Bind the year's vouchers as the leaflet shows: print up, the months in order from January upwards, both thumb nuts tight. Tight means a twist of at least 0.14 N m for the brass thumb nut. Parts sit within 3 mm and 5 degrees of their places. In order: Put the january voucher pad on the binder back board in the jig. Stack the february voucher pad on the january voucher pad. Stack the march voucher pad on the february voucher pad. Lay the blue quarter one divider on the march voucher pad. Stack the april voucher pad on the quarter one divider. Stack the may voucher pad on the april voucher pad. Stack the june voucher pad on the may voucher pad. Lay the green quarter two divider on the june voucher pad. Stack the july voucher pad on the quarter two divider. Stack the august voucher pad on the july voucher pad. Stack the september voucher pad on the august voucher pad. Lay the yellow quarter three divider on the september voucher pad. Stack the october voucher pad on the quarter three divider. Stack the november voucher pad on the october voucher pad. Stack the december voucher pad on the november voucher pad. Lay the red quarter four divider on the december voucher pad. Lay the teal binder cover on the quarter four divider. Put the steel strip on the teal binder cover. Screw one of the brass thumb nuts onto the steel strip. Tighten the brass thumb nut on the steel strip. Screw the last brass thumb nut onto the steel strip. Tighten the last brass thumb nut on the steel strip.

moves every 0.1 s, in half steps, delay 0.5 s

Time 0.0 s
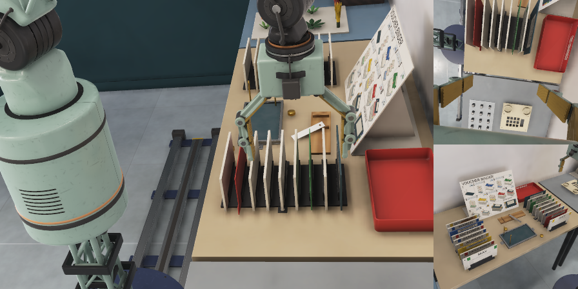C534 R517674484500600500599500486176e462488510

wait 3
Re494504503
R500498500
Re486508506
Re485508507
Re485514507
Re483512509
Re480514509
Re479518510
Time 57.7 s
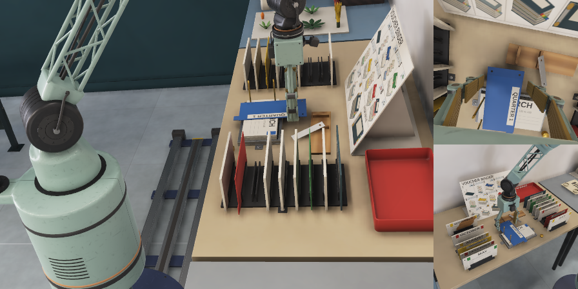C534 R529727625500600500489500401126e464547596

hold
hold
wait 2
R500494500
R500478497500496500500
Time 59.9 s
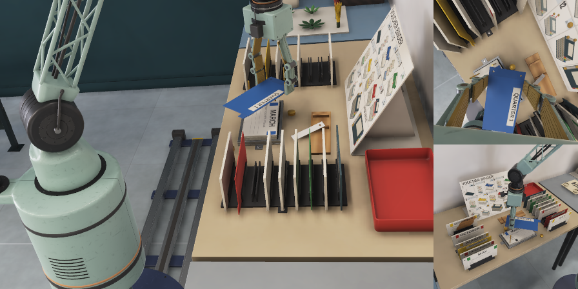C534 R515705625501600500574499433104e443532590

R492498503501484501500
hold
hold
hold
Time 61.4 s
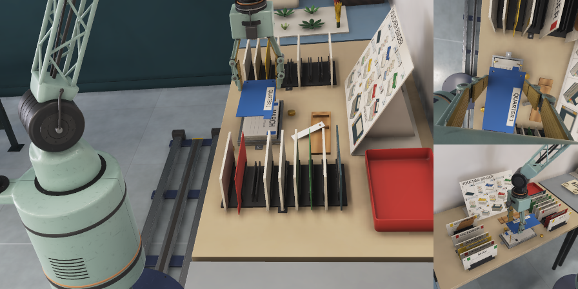C534 R505705629500600501599500486104e438530592

R500538500
R500562500
R500580500
R500574500
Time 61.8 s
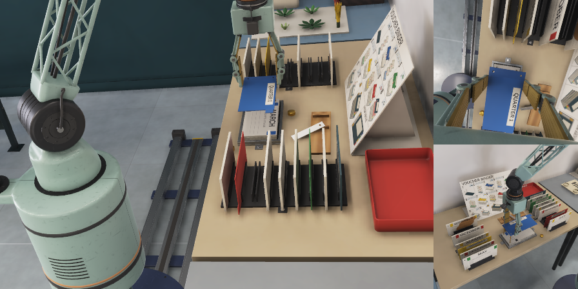C534 R506706635500600499599500488104e439532596

R499550499
R499522499
R500508500
hold
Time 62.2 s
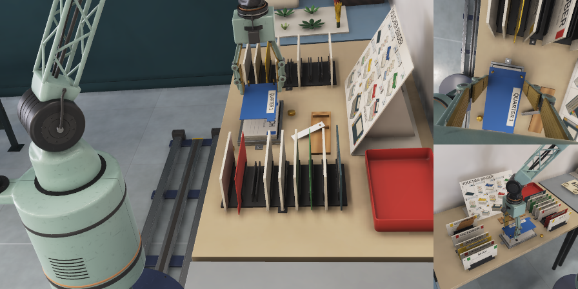C534 R505714635500600500599500489104e445536599

hold
R500478500500500500512
R500460500
R499464499
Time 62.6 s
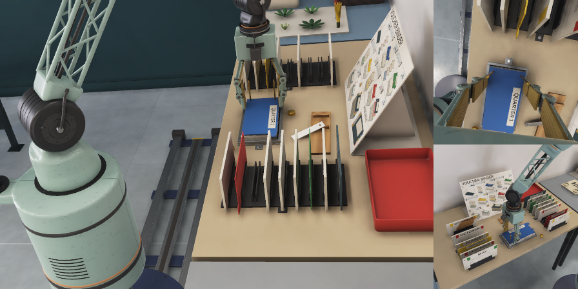C534 R505726635500600500599500489104e452541603

hold
hold
hold
hold
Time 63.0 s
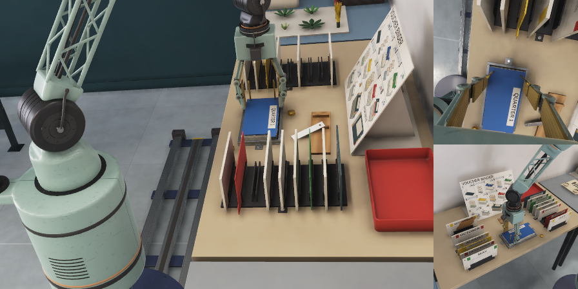C534 R506725635500600500599500489105e451541603

hold
R504490482500500500460
R512480459500502500460
R519464427500502500460
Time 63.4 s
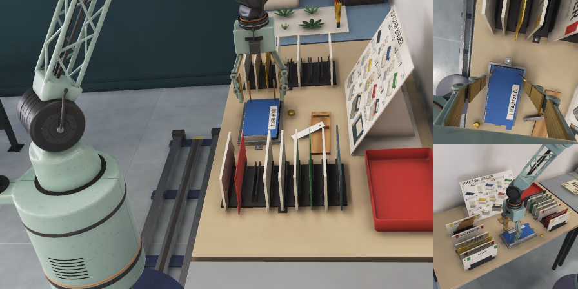C534 R505720635500600500599500489116e448538601

R525456407500502500460
R527446393500502500460
R528446389499502501460
R530448390497502500460
R531450389
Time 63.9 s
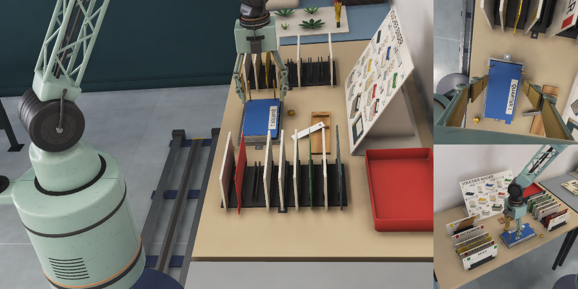C534 R507718630500600500599500488100e447537598

R533456385
R535468382
R535480382
R534492380
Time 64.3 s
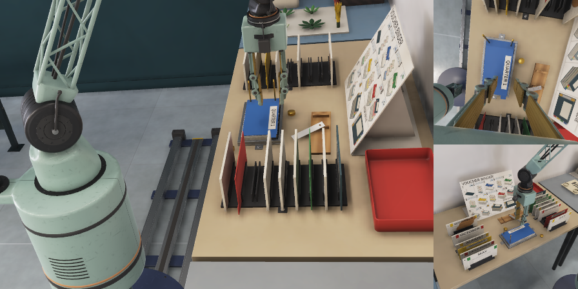C534 R512707608500600502599501487043e444531583

R527508385
R516522394
R502536405
R494542414
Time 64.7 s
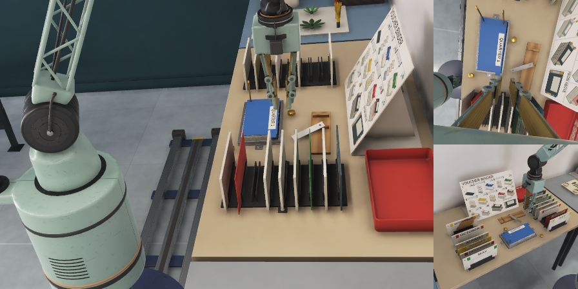C534 R519699585500600503599500487024e441527569

R493540432
R495530451
R497516475
R498506490
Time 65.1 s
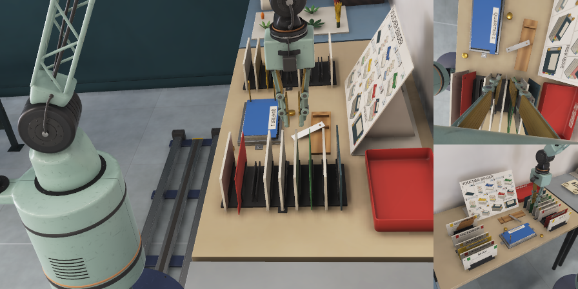C534 R524701562500600503599501487024e444528558

hold
hold
R500500500497500500476
hold
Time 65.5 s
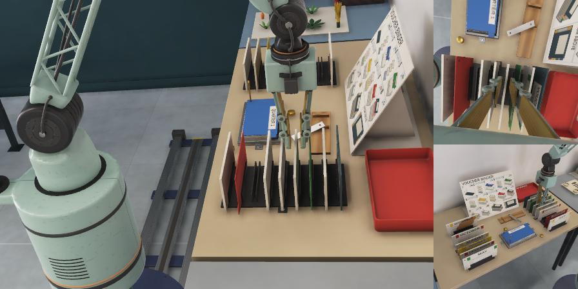C534 R523708549500600502599500487024e449531551

hold
hold
hold
hold
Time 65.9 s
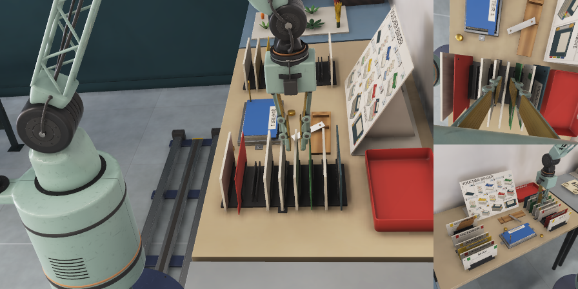C534 R522708549500600500599500487024e449531551

R500496500
R500476503
R500450508
R503416525
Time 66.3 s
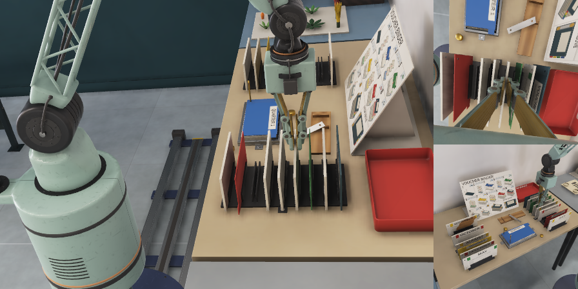C534 R522708549500600500599500487005e449531551

R507396542
R507386551
R507396551500504503500
R504426551503514506500
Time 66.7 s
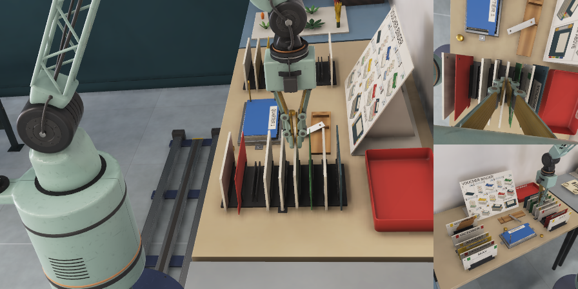C534 R522705549500600500599500487005e448530551

R503462555504526510500
R502492565507544515500
R498504578509560520500
R496510585513570521500
